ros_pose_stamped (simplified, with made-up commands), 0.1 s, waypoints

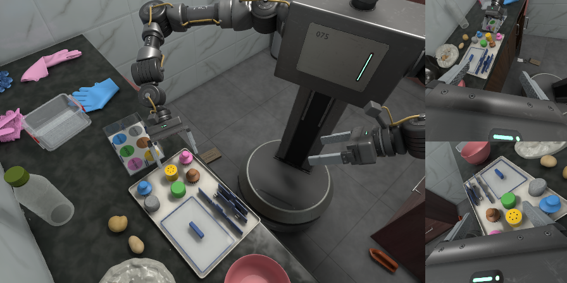R 546 -311 102, 44 70 -57, 78 -61 -14, 110. L 434 61 283, 18 -78 -60, -92 7 -38, 110. Camera 896 26 848, -50 -30 -81, -51 86 0
right_pose: {position: {x: 0.5464, y: -0.3115, z: 0.1016}, orientation: {x: -0.809, y: -0.358, z: -0.387, w: 0.259}}
right_gripper: {position: 0.1100}
left_pose: {position: {x: 0.4338, y: 0.0606, z: 0.2832}, orientation: {x: 0.543, y: -0.709, z: 0.410, w: 0.185}}
left_gripper: {position: 0.1100}

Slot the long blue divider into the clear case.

right_pose: {position: {x: 0.5813, y: -0.2272, z: 0.1171}, orientation: {x: -0.771, y: -0.436, z: -0.377, w: 0.270}}
left_pose: {position: {x: 0.4335, y: 0.0608, z: 0.2839}, orientation: {x: 0.543, y: -0.709, z: 0.411, w: 0.185}}
